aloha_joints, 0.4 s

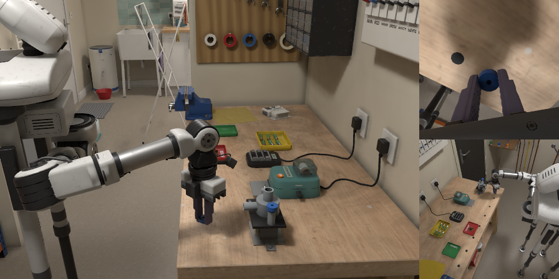R joints 99 102 -76 110 -74 99 -22, 570 -302 43, 0 0 -100, 57 -82 0, 23. Torso joints 521. Base. Camera 424 -1111 597, 18 91 -38, 98 -20 -1
[1.731, 1.778, -1.332, 1.918, -1.288, 1.720, -0.377, 0.21, 0.521, 0.000, 0.000, 0.000]

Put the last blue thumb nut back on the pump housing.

[1.589, 1.879, -1.241, 1.696, -1.209, 1.844, -1.243, 0.00, 0.522, 0.000, 0.000, 0.000]
